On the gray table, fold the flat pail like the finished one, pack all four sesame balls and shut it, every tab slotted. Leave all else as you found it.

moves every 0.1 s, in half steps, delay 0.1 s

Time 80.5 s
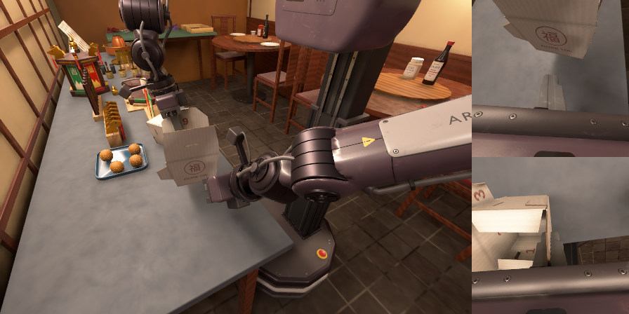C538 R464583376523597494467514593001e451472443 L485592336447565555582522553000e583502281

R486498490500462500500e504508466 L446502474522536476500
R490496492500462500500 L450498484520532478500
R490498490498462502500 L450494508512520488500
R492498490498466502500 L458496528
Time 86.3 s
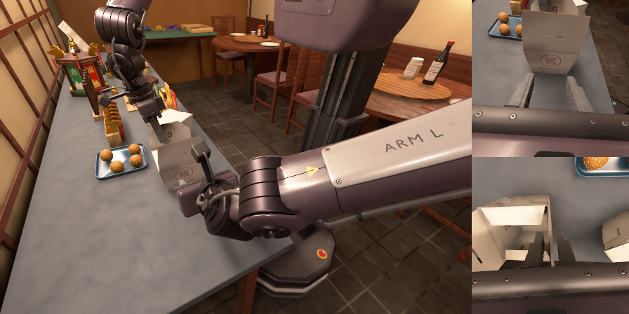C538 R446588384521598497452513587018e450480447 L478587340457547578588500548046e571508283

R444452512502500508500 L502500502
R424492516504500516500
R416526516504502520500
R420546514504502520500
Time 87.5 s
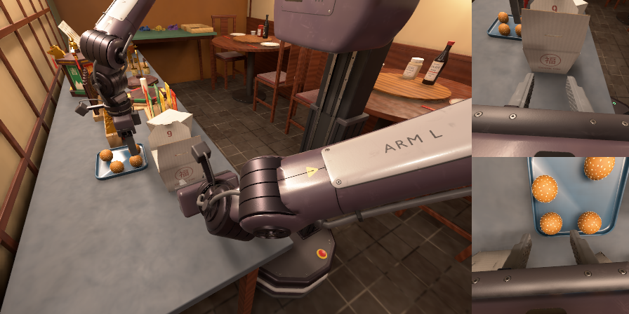C538 R420603389500600501452499587056e451488440 L478588340457547578588500548046e572508283

R500522502e504532490
R498546502e510552486
R500548504e510546480
R500536502e510532482
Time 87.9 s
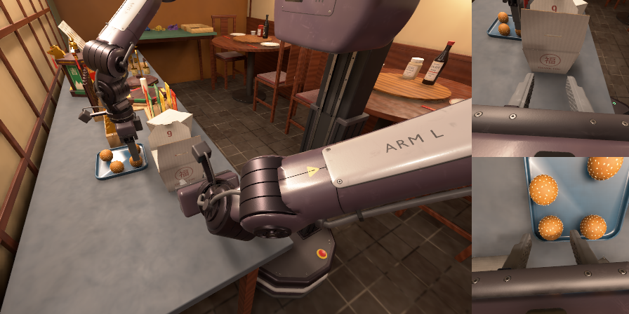C538 R419609389500600501452499588056e452493439 L478588340457547577588500548046e572508283

R504532502
R504528502
R502516502
hold
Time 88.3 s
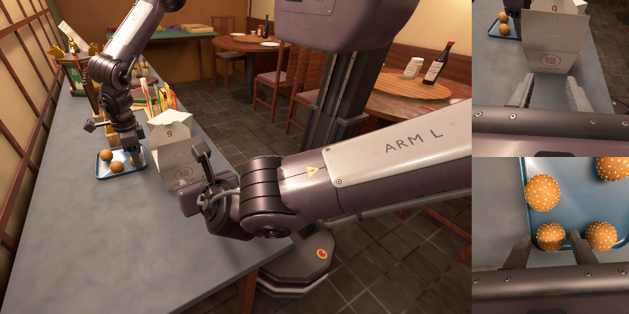C538 R419616389500600501452499588056e454499437 L478588340457547578588500548046e572508283

hold
R502498504500500500497
hold
R502498502
R502498502500500500497
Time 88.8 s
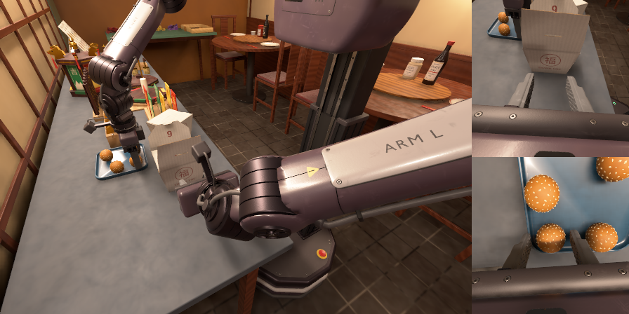C538 R419616389500600501452499588053e454499436 L478588340457547578588500548046e572508283

hold
R502500502500500500497
hold
R504498502500500500497
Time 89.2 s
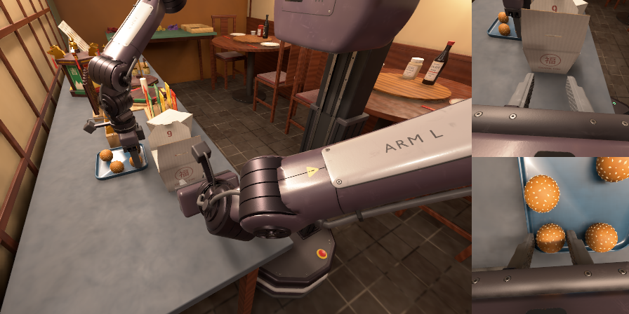C538 R419616389500600501452499588047e454499436 L478588340457547578588500548046e572508283

hold
R502498502500500500497
hold
R502498502500500500497
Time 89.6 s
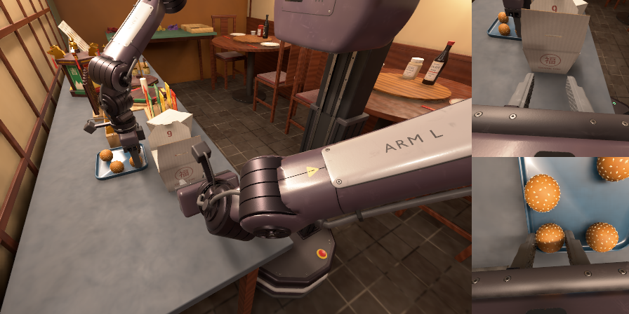C538 R419616389500600501452499588041e454499436 L478588340457547578588500548046e572508283

hold
hold
R502498502498500502497
hold
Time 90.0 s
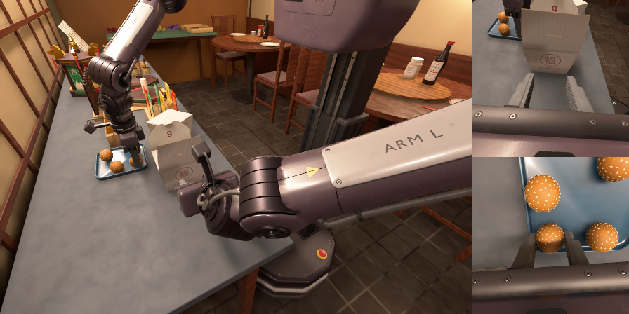C538 R419616389500600501452499588039e454499436 L478588340457547578588500548046e572508283

R502498504500500500497
hold
hold
hold
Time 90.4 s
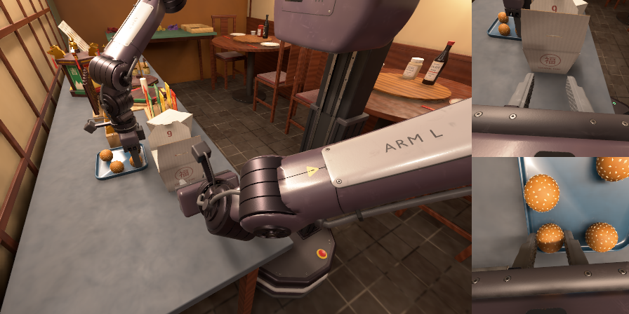C538 R419616389500600501452499588038e454499436 L478588340457547578588500548046e572508283

R502470502
R504442500
R510432490
R522434476
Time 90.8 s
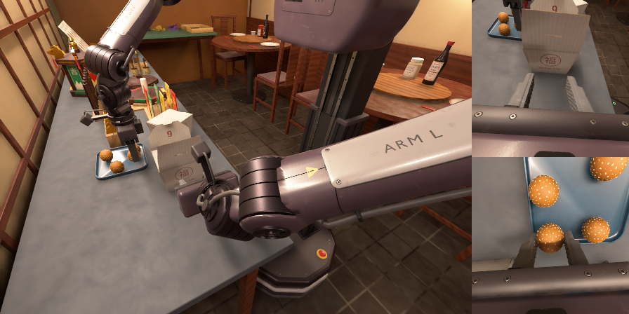C538 R420609388500600500452499588038e452495439 L478588340457547578588500548046e572508283

R536442458502500500500
R550450440
R558456434504500502500
R558456436
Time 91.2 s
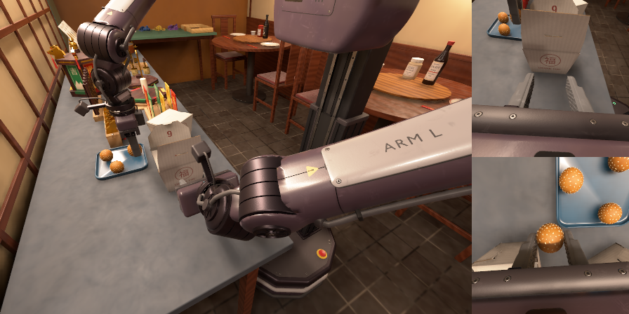C538 R428596378499600501452498588038e452488437 L478588340457547578588500548046e572508283

R566460448502500502500
R572464464502500502500
R576478492502500500500e502486488
R576492520502500500500
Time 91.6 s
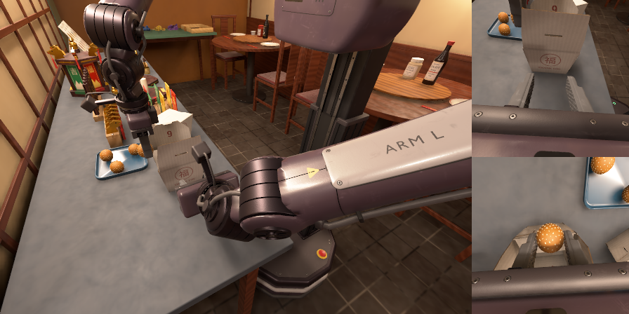C538 R443588367497600504452496588038e453485430 L478588339457547578588500548046e572508283

R574500534
R568502536502500500500
R544502524
hold
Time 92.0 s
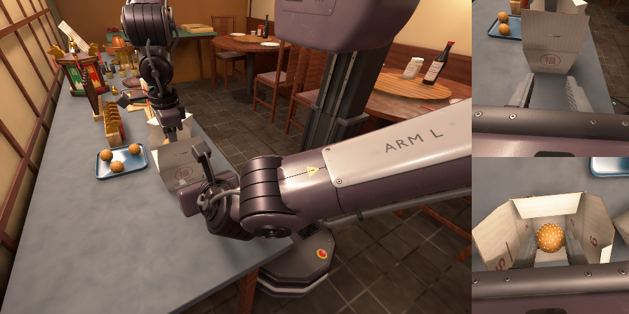C538 R458588374497600505452494587038e452484434 L478588340457547578588500548046e571508283

hold
hold
hold
hold
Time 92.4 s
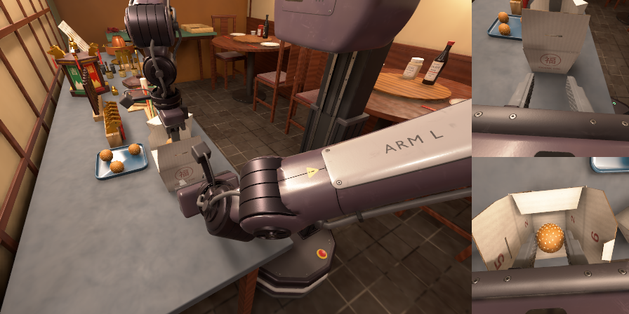C538 R459589374497600505452494587038e452484435 L478588339457547578588500548046e571508283

R502522504
R502546504
R500558506
R500556506
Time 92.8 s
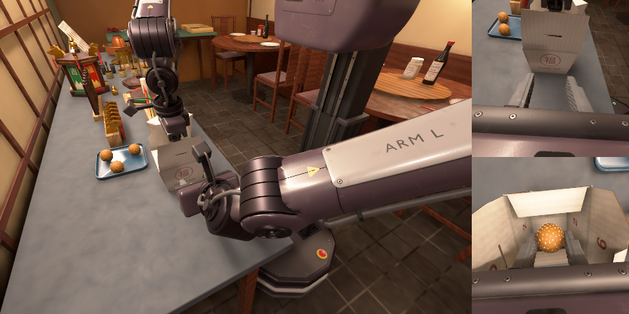C538 R459595374497600505452494587038e452487434 L478588340457547578588500548046e571508283

R504550508
R508544510
R510536510
R510530510
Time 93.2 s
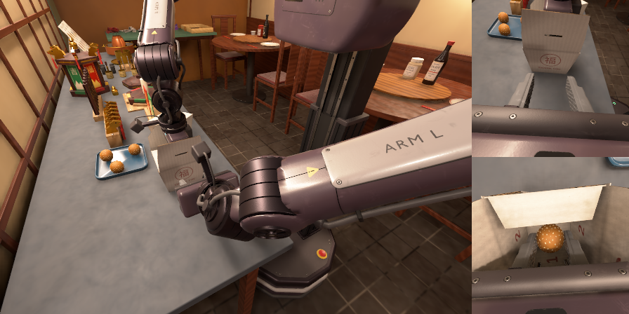C538 R460607375497600506452494587038e454494432 L478588340457547578588500548046e571508283

R512530510
R510528510500500500512
R508516506
R504504502
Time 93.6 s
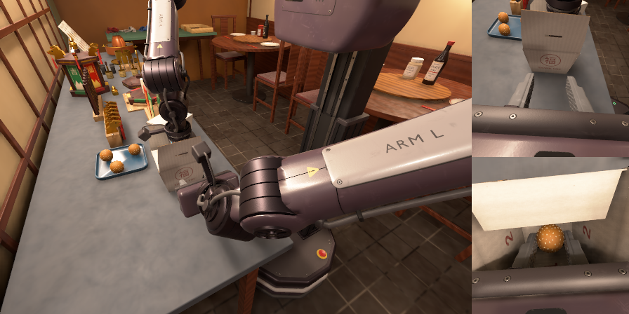C538 R462613377497600506452494587038e455498432 L478588340457547578588500548046e571508283

hold
hold
hold
R498454498e492470504
R494410494498500500506e486444510
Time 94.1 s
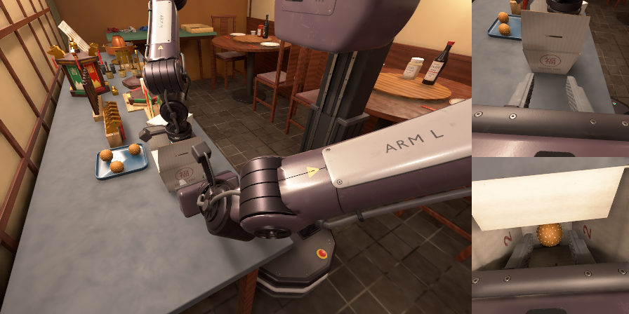C538 R462613377497600506452494587050e455499432 L478588340457547578588500548046e571508283

R486396488
R476406486
R448434474
R424462464
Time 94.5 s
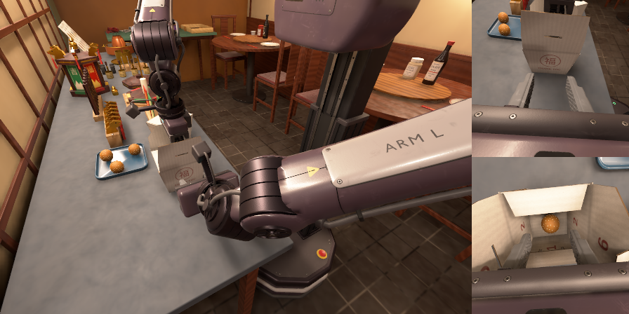C538 R459593374497600504452495587056e452486434 L478588340457547578588500548046e571508283

R412486474498500498500
R412502494
R424514526498500500500
R440518552498500500500
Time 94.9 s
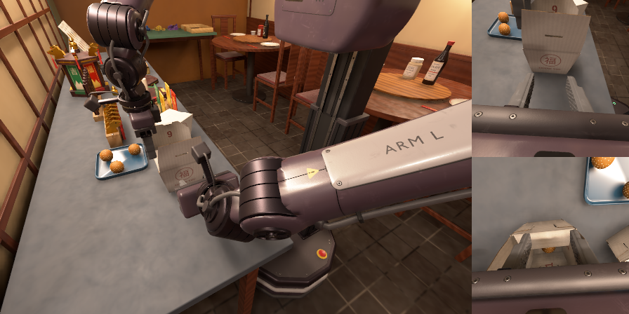C538 R440589368498600504452496587056e453485431 L478588339457547578588500548046e571508283

R450522568
R454524570496500500500
R456524570
R456522570498500500500e494504532
